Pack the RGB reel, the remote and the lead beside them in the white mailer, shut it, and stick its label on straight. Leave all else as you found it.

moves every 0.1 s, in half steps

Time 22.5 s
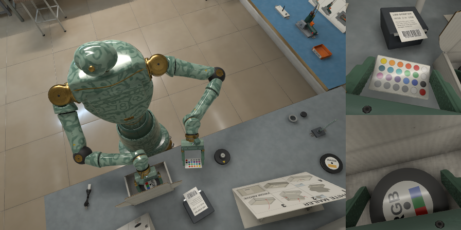C563 R454797286521579442406500466110e370752323 L509767312502557418400500498085e544724419

R498484504 L486500496500498500500
R496464508 L469502487503494500500
R494436512 L443506474506490501500
R490416516500500500497 L421508466506488501500
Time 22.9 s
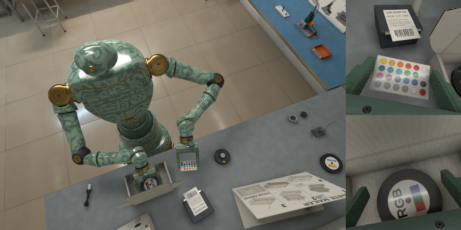C563 R453788288521579442406500466110e369751322 L501768308505559420400499493085e542728412

R474408519500502500500 L409508461506484501500
R453414515501506502493 L403508460508484501500
R424446508501510502500 L402508459508484501500
R402478500501512502493 L402510459507484499500
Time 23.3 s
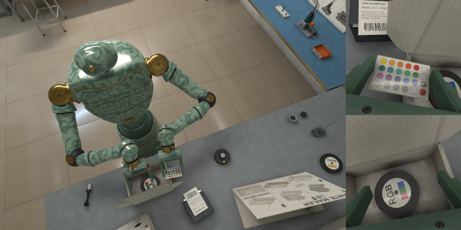C563 R441773291519579441405500470093e363749319 L481770300514564424402499482085e530738390

R391496496501512502500 L402510459506484501500
R387498494501514502493 L403508460507484502500
R388500496501514502500 L407508462507484502500
R388502496503514500493 L414508464506486501500
